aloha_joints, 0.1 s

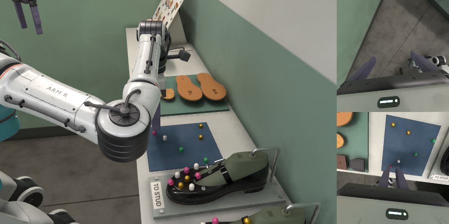R joints 46 70 -38 115 81 -105 78, 387 -372 49, -1 -1 -100, -65 -76 2, 21. L joints -43 124 35 78 116 -83 8, 484 471 139, 0 0 -100, 0 -100 0, 128. Torso joints 281. Camera -99 -832 522, 64 54 -55, 64 -76 0
[-0.752, 2.156, 0.606, 1.362, 2.028, -1.444, 0.137, 1.00, 0.806, 1.223, -0.665, 2.001, 1.414, -1.839, 1.358, 0.16, 0.281]

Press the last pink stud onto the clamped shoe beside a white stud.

[-0.752, 2.155, 0.606, 1.362, 2.028, -1.444, 0.137, 1.00, 0.787, 1.214, -0.668, 2.006, 1.407, -1.808, 1.367, 0.16, 0.281]
